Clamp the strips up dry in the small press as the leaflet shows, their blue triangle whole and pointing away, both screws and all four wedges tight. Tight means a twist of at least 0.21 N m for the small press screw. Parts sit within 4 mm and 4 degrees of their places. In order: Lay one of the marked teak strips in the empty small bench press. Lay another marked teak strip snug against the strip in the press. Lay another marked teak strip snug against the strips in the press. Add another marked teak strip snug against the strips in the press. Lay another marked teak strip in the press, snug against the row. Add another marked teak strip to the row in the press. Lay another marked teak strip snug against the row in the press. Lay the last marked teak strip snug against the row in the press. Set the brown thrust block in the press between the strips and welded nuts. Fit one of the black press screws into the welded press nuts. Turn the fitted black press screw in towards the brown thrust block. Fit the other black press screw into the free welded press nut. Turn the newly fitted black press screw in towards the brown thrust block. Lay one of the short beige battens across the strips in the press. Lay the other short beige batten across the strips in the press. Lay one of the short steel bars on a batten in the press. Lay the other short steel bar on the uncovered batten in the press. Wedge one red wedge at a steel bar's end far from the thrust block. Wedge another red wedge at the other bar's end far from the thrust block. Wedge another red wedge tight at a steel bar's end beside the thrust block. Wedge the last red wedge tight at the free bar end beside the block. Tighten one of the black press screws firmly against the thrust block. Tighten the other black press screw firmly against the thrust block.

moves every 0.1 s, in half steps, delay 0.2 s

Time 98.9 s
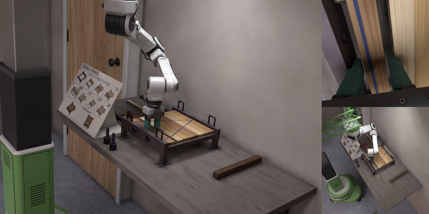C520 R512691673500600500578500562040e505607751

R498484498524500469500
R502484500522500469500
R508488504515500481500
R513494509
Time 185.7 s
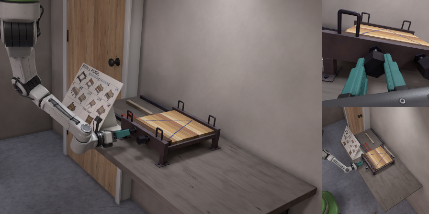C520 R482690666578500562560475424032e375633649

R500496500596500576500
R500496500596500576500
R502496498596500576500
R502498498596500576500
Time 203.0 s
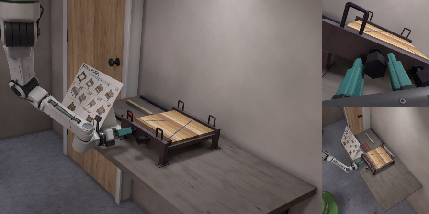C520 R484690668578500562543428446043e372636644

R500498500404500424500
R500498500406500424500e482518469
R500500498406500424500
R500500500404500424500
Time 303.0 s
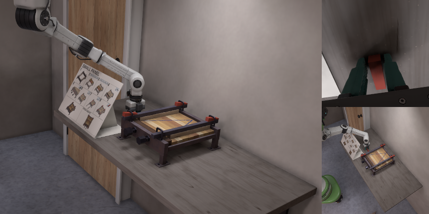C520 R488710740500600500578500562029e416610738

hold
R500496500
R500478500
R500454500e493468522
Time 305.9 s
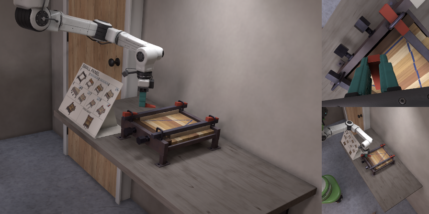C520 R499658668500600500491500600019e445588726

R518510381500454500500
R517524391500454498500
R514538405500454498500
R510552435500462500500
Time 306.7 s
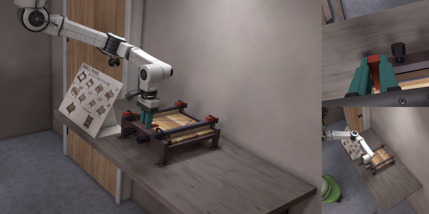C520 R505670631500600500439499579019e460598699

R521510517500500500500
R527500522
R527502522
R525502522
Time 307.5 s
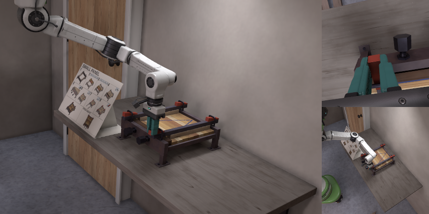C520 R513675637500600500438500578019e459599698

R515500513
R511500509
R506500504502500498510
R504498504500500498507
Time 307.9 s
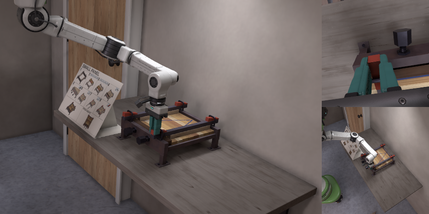C520 R514675638500600500438500578019e459600698

R504498504500500500500
hold
R496500496
R483500487e500496502
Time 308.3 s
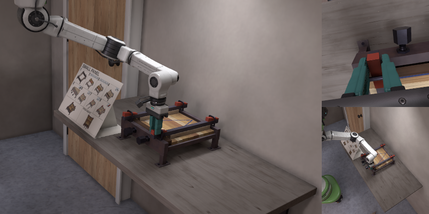C520 R515675639500600500438500578029e459600698

R468500476e500498502
R462500471e498502502
R466502474500500500481
R479502483
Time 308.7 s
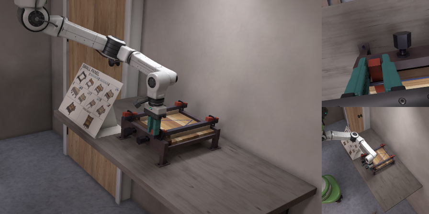C520 R512675637500600500438500578026e459599698

hold
hold
hold
R508498507
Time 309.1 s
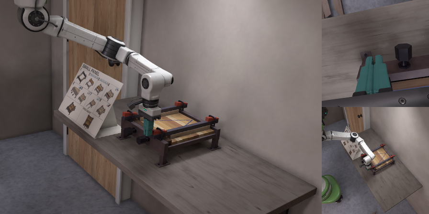C520 R507676633500600500438500578003e459600698

R517498513
R519498515
R515500513
R519500517
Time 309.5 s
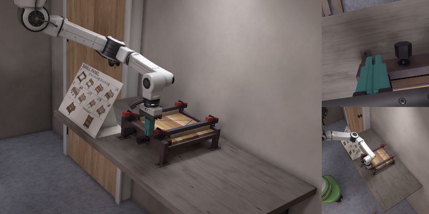C520 R509676634500600500438500578003e459600698

R523500520
hold
R521500519
hold
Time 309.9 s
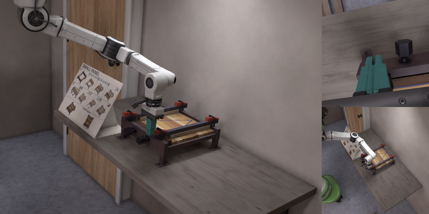C520 R510675634498600498439500579004e459600697

hold
R526502526
R530502530
R532502530
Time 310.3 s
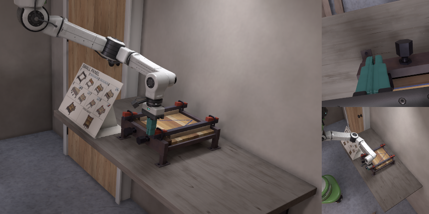C520 R510675634497600498439500579003e459601697

hold
hold
R513500517
R496496506e501486512
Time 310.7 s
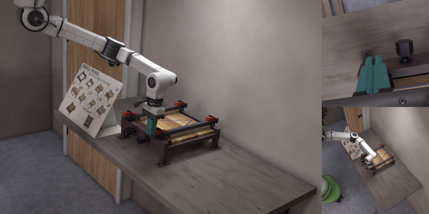C520 R510675634495600496439500579004e459601697

R488480497
R485464491505500492500
R484452493507498486500
R486452503512496477540
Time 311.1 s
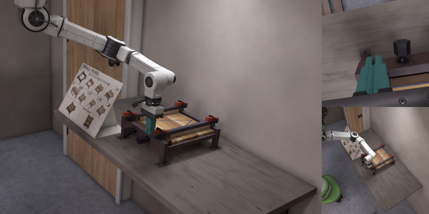C520 R509674635499600499438500578003e459599699

R479472515519494463500
R468500522523492451500e496476526
R458524527524492443500
R454540529524492441500
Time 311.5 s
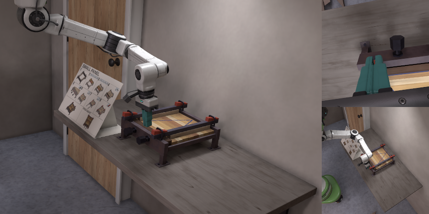C520 R505666636519598509436505577004e459593704

R456552527524492441500
R460558523522492443500e499548462
R469554518517494451500e499550456
R479544511513496463500e497546460
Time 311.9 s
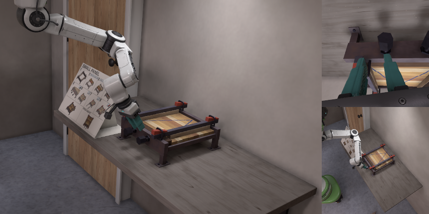C520 R496675641556579527437519575040e458599702

R492526505507498478500e498530474
R498510502
hold
hold
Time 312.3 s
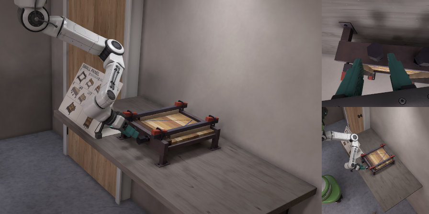C520 R492682644571562533441528575043e458605697

hold
R516512507
R531526514
R539532519
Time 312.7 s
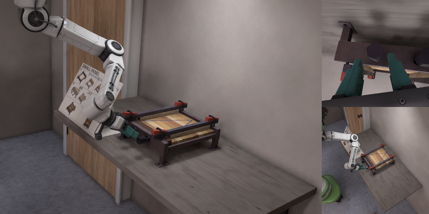C520 R492683643571562533441528576043e458605696

R535530516e498504500
R531526514e498504498
R527522512e498502500
R515514509e498502500
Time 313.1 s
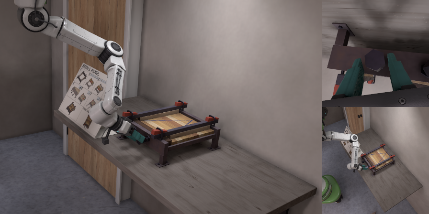C520 R500689647571562534440528575043e457606697

hold
hold
R498498498500500500460
R500500500500500500460
R500500500500500500460
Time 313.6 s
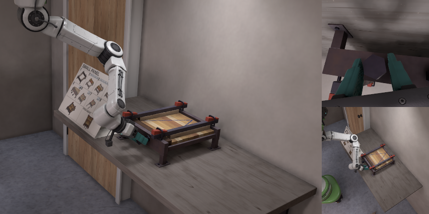C520 R503692648571562534440528575043e456607697

hold
hold
R500498500500500500466
hold
hold
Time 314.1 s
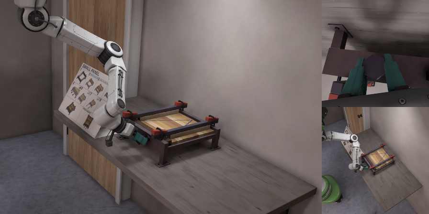C520 R503692648571562534440528575032e456607697

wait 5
R498498498
hold
hold
R498498500508500507500
R498498500517500515500
R498498500523500520500
R498498500525500520500e518490465
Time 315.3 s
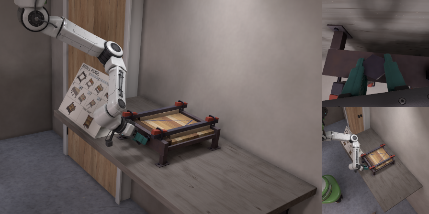C520 R503692649569563537439521577032e457607695

R498498500521500515500
R500500500494500496500
hold
hold
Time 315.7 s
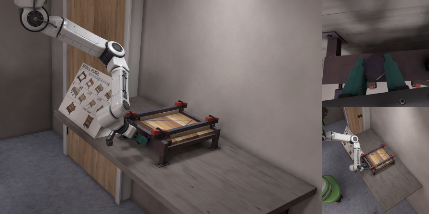C520 R503692649565564542438512578032e458606693

hold
hold
R500500498498500498512
hold
hold
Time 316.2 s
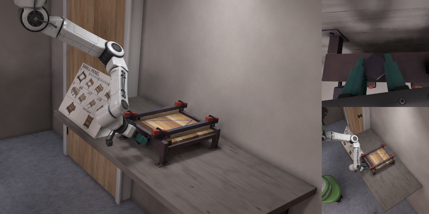C520 R503692649566564540439515578032e458606694

hold
hold
hold
R492492497
R479478489
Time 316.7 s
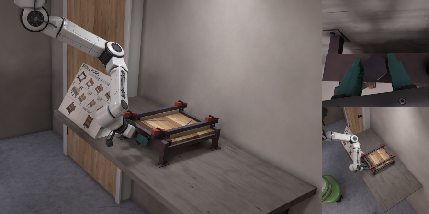C520 R503692648566563539439516578044e458606694

R467464482
R463458479498500500500
R464454492494500496500e503482512
R467450512491500491500e498474534
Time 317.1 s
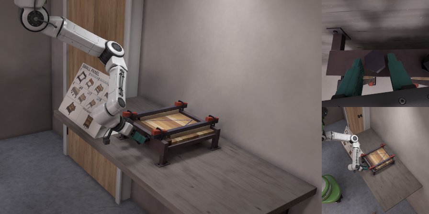C520 R498687646567563539439516578044e458605694

R460458535485500487500e484478559
R444472558479498483500e464488584
R431492571475498480500e431514606
R431510573473500480500e392542617
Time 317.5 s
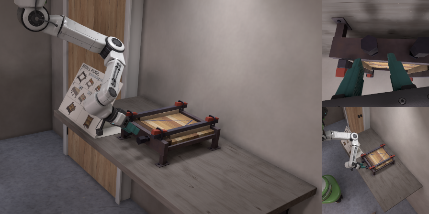C520 R490678650571562533441527576044e455601706

R440526560477500482500e381554602
R459532539483500485500e399548567
R479528519489500489500e434534534
R491514507494500496500e469516514
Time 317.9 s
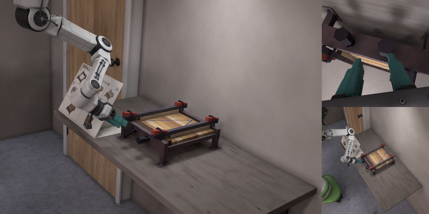C520 R476681664579557524445547569044e433610726

R498504502
hold
hold
hold
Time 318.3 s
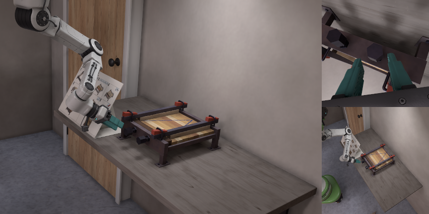C520 R475684665581555521447552567044e429612728

hold
R502500500
hold
hold
R500500500
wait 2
R518512505e486510503
R535524510e474520504
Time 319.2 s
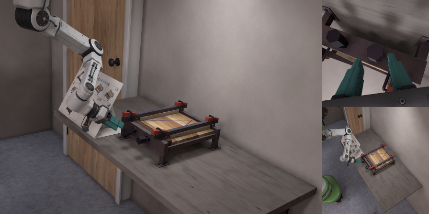C520 R475684665580555521447552567044e429612728

R543528513e482516501
R540526509e494510496
R536522508e490512497
R530518508e478520501
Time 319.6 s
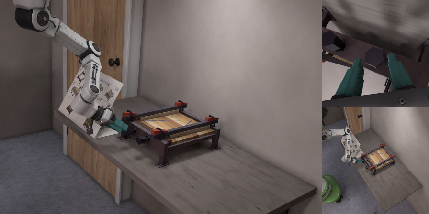C520 R481688667580555522446552567044e426615728

R518512505e480516501
hold
hold
R498498500500500500460
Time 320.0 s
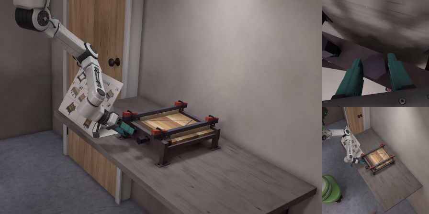C520 R487692668580555522447552567044e423618728

R500498500500500500460
R500500500500500500460
hold
R500500498500500500462
hold
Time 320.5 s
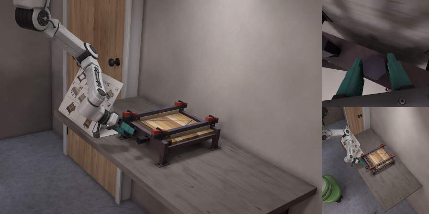C520 R487692669580555522447552567033e423618728

hold
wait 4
R498500500510500507500
R498500500519500515500
R498500502525500520500
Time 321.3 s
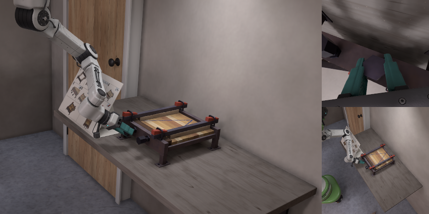C520 R487692668580556523446550568032e423618727

R498500502525500520500e536494478
R500500500496500498500
R500498498489500491500
R500498500
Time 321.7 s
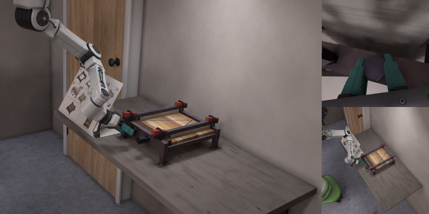C520 R487692669576559528443539572032e427617725

hold
hold
R500498500498500498512
hold
hold
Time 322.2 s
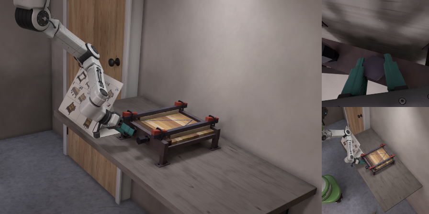C520 R487692669577558526444543571032e425618726

R500498500500500500500
hold
hold
R496498498
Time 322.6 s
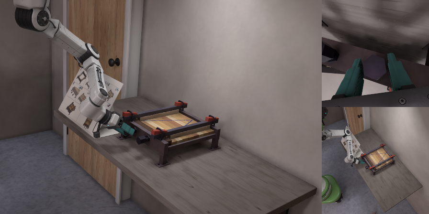C520 R487692669577558526444543571044e425618726

R482488495
R469476490
R459460485e495494508
R455446483500500500540e499490508
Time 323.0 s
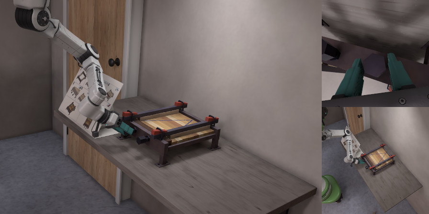C520 R484689668577558526444543571044e424618727

R461430481500500500540e503486508
R469418482500500500540e508484507
R477414482500500500540e510484505
R479420485500500500540e510486501
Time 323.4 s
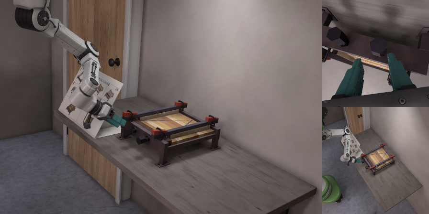C520 R476678664577558525444544571044e424616729

R485438489500498498540e510492499
R491458491500498498534
R494480496
R498492498
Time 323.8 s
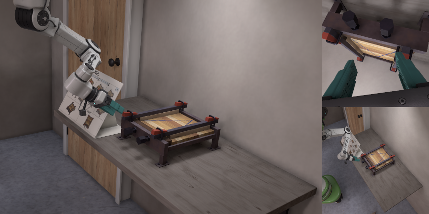C520 R472662661577558526444544570078e426613729

hold
hold
hold
hold
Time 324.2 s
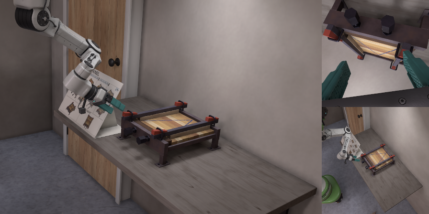C520 R472661661578558526444544570094e427613729

hold
hold
hold
hold
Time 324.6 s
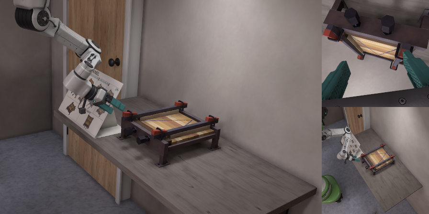C520 R472661661578558526444544570094e427613729

hold
hold
hold
hold
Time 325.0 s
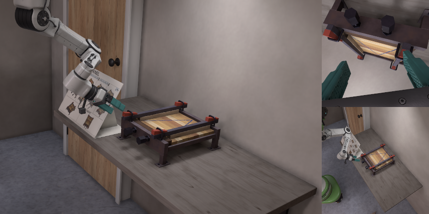C520 R472661661578558526444544570094e427613729

done
